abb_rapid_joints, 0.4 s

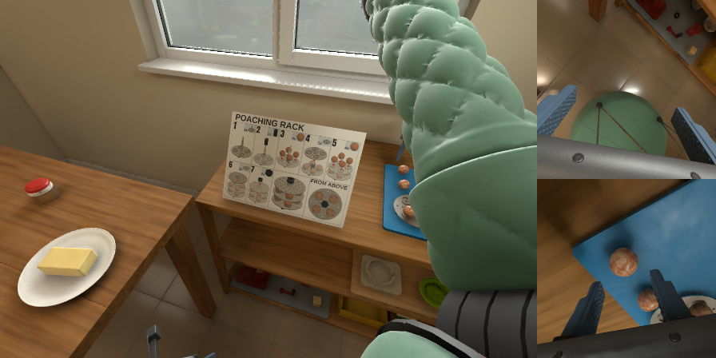R joints 113 20 130 85 49 63 -22, 581 -794 875, -14 24 -96, -85 -52 0, 54. L joints -33 5 -17 143 5 -90 3, 332 95 692, 28 -25 -93, -26 -95 18, 110. Torso joints 673. Base. Camera 133 -37 1439, 68 -29 -68, -39 -92 0
T_ROB_R: MoveAbsJ [112.8,20.2,129.6,85.3,48.7,63.3,-21.5], vmax, fine, tool0;
T_ROB_R: g_MoveTo 53.5;
T_ROB_L: MoveAbsJ [-32.9,5.1,-17.0,142.9,4.6,-89.9,3.5], vmax, fine, tool0;
T_ROB_L: g_MoveTo 110.0;
Set_torso [673.5];
Set_base [0.0,0.0,0.0];

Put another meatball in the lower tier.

T_ROB_R: MoveAbsJ [112.7,20.2,129.7,85.1,48.8,63.3,-21.4], vmax, fine, tool0;
T_ROB_L: MoveAbsJ [-32.9,5.1,-17.1,142.9,4.5,-89.9,3.5], vmax, fine, tool0;
Set_base [0.0,0.1,0.0];
